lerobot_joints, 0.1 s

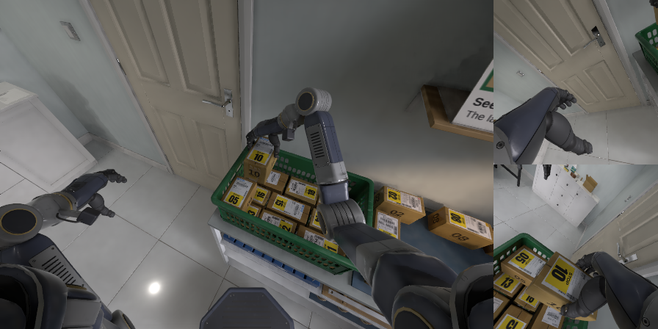R joints 5 51 -16 77 43 -99 -39, 558 -57 290, 0 0 -100, 42 91 0, 79, tips 14 1 125, 21 95 126, 4 95 125, -13 96 121, -27 92 108. L joints 92 17 -43 126 46 -92 -25, 382 381 280, 25 0 -97, -97 0 -25, 86, tips 15 3 125, 21 -98 125, 4 -97 125, -13 -98 122, -27 -97 106. Torso joints 652. Base. Head 0 50. Camera 110 1 749, 64 0 -77, 0 -100 0
{"right_j1.pos": 4.6, "right_j2.pos": 50.8, "right_j3.pos": -16.4, "right_j4.pos": 77.1, "right_j5.pos": 43.4, "right_j6.pos": -98.6, "right_j7.pos": -38.8, "right_grip.pos": 83, "right_thumb_x.pos": 14.3, "right_thumb_y.pos": 0.8, "right_thumb_z.pos": 124.6, "right_index_x.pos": 21.0, "right_index_y.pos": 95.0, "right_index_z.pos": 125.7, "right_middle_x.pos": 3.9, "right_middle_y.pos": 95.4, "right_middle_z.pos": 125.5, "right_ring_x.pos": -12.6, "right_ring_y.pos": 95.7, "right_ring_z.pos": 121.5, "right_little_x.pos": -27.4, "right_little_y.pos": 92.1, "right_little_z.pos": 107.8, "left_j1.pos": 91.6, "left_j2.pos": 17.2, "left_j3.pos": -42.6, "left_j4.pos": 125.5, "left_j5.pos": 45.7, "left_j6.pos": -92.1, "left_j7.pos": -24.7, "left_grip.pos": 89, "left_thumb_x.pos": 15.4, "left_thumb_y.pos": 3.1, "left_thumb_z.pos": 124.8, "left_index_x.pos": 21.1, "left_index_y.pos": -97.5, "left_index_z.pos": 125.2, "left_middle_x.pos": 3.8, "left_middle_y.pos": -97.4, "left_middle_z.pos": 125.2, "left_ring_x.pos": -12.6, "left_ring_y.pos": -97.7, "left_ring_z.pos": 121.5, "left_little_x.pos": -27.2, "left_little_y.pos": -96.7, "left_little_z.pos": 106.2, "t1.pos": 651.6, "forward.pos": 0.0, "left.pos": 0.0, "turn_left.pos": 0.0, "pan.pos": 0.0, "tilt.pos": 49.9}

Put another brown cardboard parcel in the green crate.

{"right_j1.pos": 3.6, "right_j2.pos": 52.6, "right_j3.pos": -16.6, "right_j4.pos": 67.0, "right_j5.pos": 42.9, "right_j6.pos": -91.9, "right_j7.pos": -44.0, "right_grip.pos": 67, "right_thumb_x.pos": 15.5, "right_thumb_y.pos": 27.8, "right_thumb_z.pos": 123.6, "right_index_x.pos": 20.7, "right_index_y.pos": 81.3, "right_index_z.pos": 126.7, "right_middle_x.pos": 4.1, "right_middle_y.pos": 86.6, "right_middle_z.pos": 125.4, "right_ring_x.pos": -12.6, "right_ring_y.pos": 90.7, "right_ring_z.pos": 122.5, "right_little_x.pos": -27.5, "right_little_y.pos": 92.0, "right_little_z.pos": 107.8, "left_j1.pos": 91.7, "left_j2.pos": 17.1, "left_j3.pos": -42.5, "left_j4.pos": 125.6, "left_j5.pos": 45.8, "left_j6.pos": -92.1, "left_j7.pos": -24.8, "left_grip.pos": 89, "left_thumb_x.pos": 15.4, "left_thumb_y.pos": 3.3, "left_thumb_z.pos": 124.7, "left_index_x.pos": 21.1, "left_index_y.pos": -97.2, "left_index_z.pos": 125.1, "left_middle_x.pos": 3.9, "left_middle_y.pos": -97.1, "left_middle_z.pos": 125.3, "left_ring_x.pos": -13.0, "left_ring_y.pos": -97.2, "left_ring_z.pos": 121.5, "left_little_x.pos": -27.6, "left_little_y.pos": -98.4, "left_little_z.pos": 105.3, "t1.pos": 651.7, "forward.pos": -0.1, "left.pos": -0.2, "turn_left.pos": 0.0, "pan.pos": 0.0, "tilt.pos": 49.9}
